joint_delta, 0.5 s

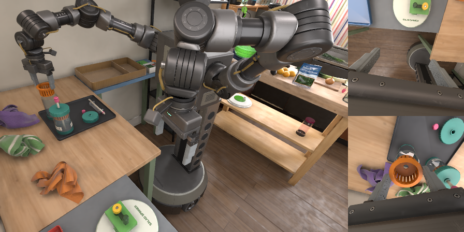R joints 114 19 -131 57 -75 37 -98, 658 -322 195, 0 0 -100, -68 74 0, 71. L joints -25 141 35 104 -76 43 136, 460 401 342, 0 0 -100, 0 -100 0, 110. Torso joints 656. Base. Camera 702 651 698, -54 -58 -61, -79 60 13

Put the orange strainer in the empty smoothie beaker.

R478517517528519465525491 L499500500499500500499500 B500500500
